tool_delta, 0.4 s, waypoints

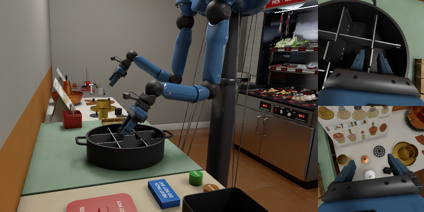R -313 204 1692, -61 79 5, -19 -21 96, 94. L -136 332 1011, -55 81 -21, -36 0 93, 38. Base. Camera 1210, 1 21 98, 100 -4 0

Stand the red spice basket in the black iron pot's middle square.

R500501499 L534513463500499500500
